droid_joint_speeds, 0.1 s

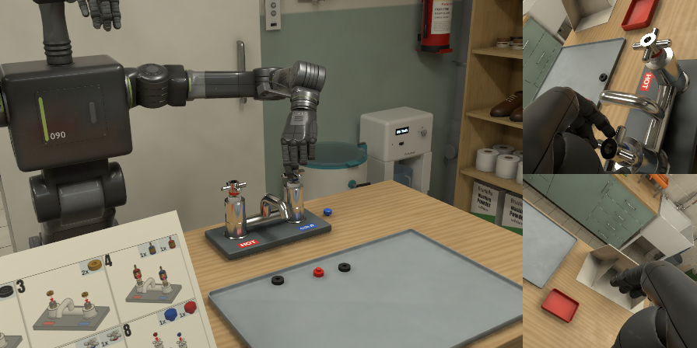R joints 138 4 -75 65 -90 107 -118, 435 39 1341, 0 0 -100, 100 0 0, 96, tips 15 -12 123, 21 106 124, 4 106 125, -13 107 122, -28 104 102. L joints 70 79 -55 95 104 -70 -29, 464 407 988, 0 0 -100, -73 68 0, 23, tips 15 -19 124, 16 -70 125, 6 -43 74, -10 -41 66, -22 -39 59. Torso joints 262. Camera 1453 -177 1402, -84 43 -34, 46 88 -4

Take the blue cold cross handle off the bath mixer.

[0.00, 0.00, 0.00, 0.00, 0.00, 0.00, 0.00, 0.00, 0.000, 0.000, 0.000, 0.000, 0.000, 0.000, 0.000, 0.000, 0.000, 0.000, 0.000, 0.000, 0.000, 0.000, 0.000, -0.01, 0.00, 0.00, 0.00, 0.00, 0.02, -0.01, 0.79, 0.000, -0.030, 0.004, -0.002, 0.028, 0.001, 0.000, 0.000, 0.000, 0.000, 0.000, 0.000, 0.000, 0.000, 0.000, 0.000]
